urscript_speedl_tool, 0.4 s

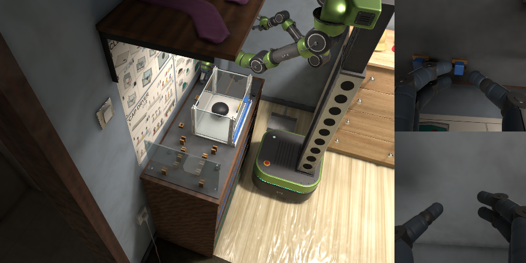R 338 1047 1871, -88 3 46, -9 -99 -10, 46, tips 0 -32 145, 12 31 147, -12 31 146. L 34 1254 1502, -14 99 5, -35 -1 -94, 22, tips 0 20 145, 12 -19 146, -12 -19 146. Base. Camera 2105, 0 76 65, 100 0 0

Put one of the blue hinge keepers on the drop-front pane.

speedl(in_tool([0.000, 0.000, 0.000, 0.00, 0.00, 0.00]), a=5) # right
rq_move(163) # right
set_thumb([0.000, 0.000, 0.000]) # right
set_index([0.000, 0.000, 0.000]) # right
set_middle([0.000, 0.000, 0.000]) # right
speedl(in_tool([-0.001, -0.003, 0.029, 0.00, 0.00, 0.00]), a=5) # left
rq_move(210) # left
set_thumb([0.000, 0.000, 0.000]) # left
set_index([0.000, 0.000, 0.000]) # left
set_middle([0.000, 0.000, 0.000]) # left
set_base([0.000, 0.000, 0.000])
